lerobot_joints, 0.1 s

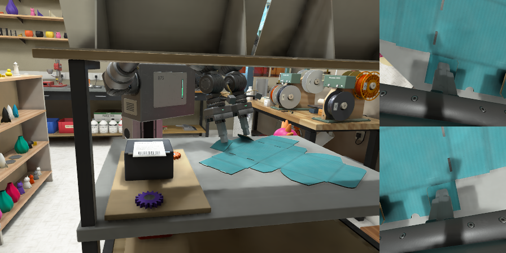R joints 118 13 -113 108 -66 1 2, 555 -98 38, 34 1 -94, 4 -100 0, 0. L joints 119 5 -113 104 -67 3 9, 549 55 38, 34 1 -94, 4 -100 0, 0. Torso joints 613. Base. Camera 1087 -806 289, -69 69 -23, 70 71 3
{"right_j1.pos": 118.0, "right_j2.pos": 12.9, "right_j3.pos": -113.3, "right_j4.pos": 107.7, "right_j5.pos": -66.5, "right_j6.pos": 1.3, "right_j7.pos": 1.6, "right_grip.pos": 0, "left_j1.pos": 118.7, "left_j2.pos": 5.4, "left_j3.pos": -113.3, "left_j4.pos": 104.2, "left_j5.pos": -67.0, "left_j6.pos": 3.1, "left_j7.pos": 9.5, "left_grip.pos": 0, "t1.pos": 613.0, "forward.pos": 0.0, "left.pos": 0.0, "turn_left.pos": 0.0}

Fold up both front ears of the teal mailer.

{"right_j1.pos": 116.9, "right_j2.pos": 12.0, "right_j3.pos": -114.3, "right_j4.pos": 107.7, "right_j5.pos": -65.3, "right_j6.pos": -0.2, "right_j7.pos": 2.4, "right_grip.pos": 0, "left_j1.pos": 117.2, "left_j2.pos": 4.5, "left_j3.pos": -113.8, "left_j4.pos": 103.9, "left_j5.pos": -66.6, "left_j6.pos": 1.6, "left_j7.pos": 10.0, "left_grip.pos": 0, "t1.pos": 613.0, "forward.pos": -0.1, "left.pos": 0.0, "turn_left.pos": 0.0}
